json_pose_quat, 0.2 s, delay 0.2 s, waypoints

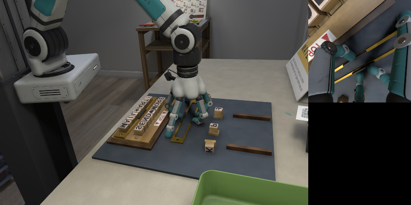R 540 -158 8, 0 0 -100, 96 -29 0, 37, tips 0 -28 133, 105 -34 136, 15 21 132, -15 21 133, -106 -34 136. Base. Camera 523 -822 408, -12 89 -45, 99 8 -10
{"arm": {"position": [0.540, -0.158, 0.008], "rotation": [0.001, -0.802, -0.597, -0.001], "gripper": 0.037, "thumb": [0.000, -0.028, 0.133], "index": [0.105, -0.034, 0.136], "middle": [0.015, 0.021, 0.132], "ring": [-0.015, 0.021, 0.133], "little": [-0.106, -0.034, 0.136]}, "base": [0.000, 0.000, 0.000]}

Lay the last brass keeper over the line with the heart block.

{"arm": {"position": [0.540, -0.157, 0.010], "rotation": [-0.004, -0.801, -0.599, -0.003], "gripper": 0.022, "thumb": [0.000, -0.024, 0.131], "index": [0.100, -0.032, 0.139], "middle": [0.014, 0.018, 0.131], "ring": [-0.013, 0.018, 0.131], "little": [-0.102, -0.033, 0.138]}, "base": [0.000, 0.001, 0.000]}
